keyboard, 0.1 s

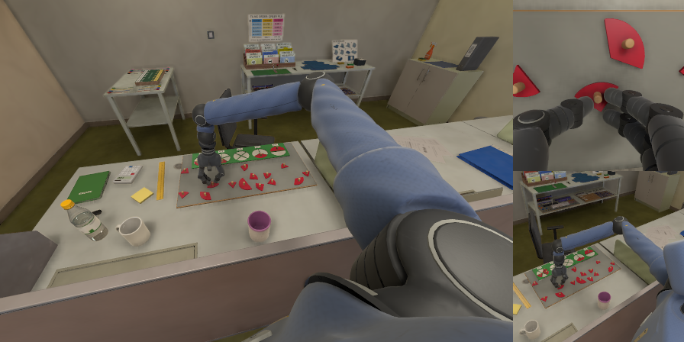R -232 693 698, -7 100 -2, -99 -7 -12, 12, tips 0 -18 177, 15 16 178, -15 17 178. Base. Head -34 42. Camera 735, 0 67 74, 100 0 0

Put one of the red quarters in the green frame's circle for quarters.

> f1 x10 thumb 0 2 0 index 0 -3 0 middle 0 -3 -1
